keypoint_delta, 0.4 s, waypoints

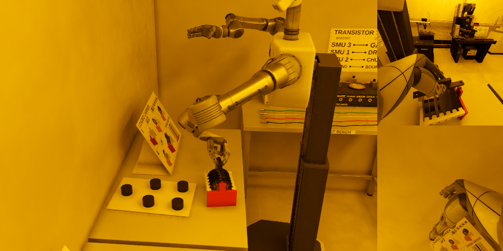R 51 440 1979, -55 7 -83, -84 -4 55, 104, tips 9 -10 133, 25 112 135, 7 113 135, -11 113 131. L 122 841 1359, 13 78 -61, -99 8 -11, 7, tips 17 -39 134, 26 -63 135, 7 -62 135, -11 -46 60. Base. Camera 1859, 0 44 90, 100 1 0

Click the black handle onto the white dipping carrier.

R500500500 L500504499507498500492499498t502485495i499507498m500507497r500501501 B500500500
